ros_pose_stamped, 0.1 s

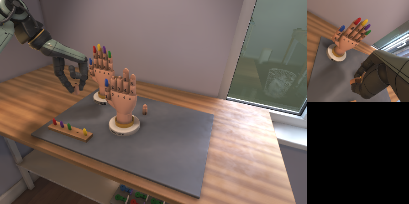R 639 62 909, -9 -15 -98, 85 -53 0, 3, tips 19 39 148, 23 70 150, 8 52 78, -13 50 70. Base. Camera 220 -391 1206, 80 32 -52, 40 -91 6
pose: {position: {x: 0.6393, y: 0.0618, z: 0.9086}, orientation: {x: 0.872, y: 0.481, z: -0.075, w: 0.043}}
gripper: {position: 0.0028}
thumb: {thumb_x: 0.0190, thumb_y: 0.0392, thumb_z: 0.1479}
index: {index_x: 0.0233, index_y: 0.0699, index_z: 0.1499}
middle: {middle_x: 0.0083, middle_y: 0.0523, middle_z: 0.0782}
ring: {ring_x: -0.0134, ring_y: 0.0498, ring_z: 0.0700}
base: {forward: 0.0000, left: 0.0000, turn_left: 0.000}

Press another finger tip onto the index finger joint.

pose: {position: {x: 0.6512, y: 0.0404, z: 0.9435}, orientation: {x: 0.797, y: 0.598, z: -0.069, w: 0.053}}
gripper: {position: 0.0000}
thumb: {thumb_x: 0.0223, thumb_y: 0.0586, thumb_z: 0.1415}
index: {index_x: 0.0254, index_y: 0.0502, index_z: 0.1420}
middle: {middle_x: 0.0083, middle_y: 0.0532, middle_z: 0.0768}
ring: {ring_x: -0.0134, ring_y: 0.0505, ring_z: 0.0684}
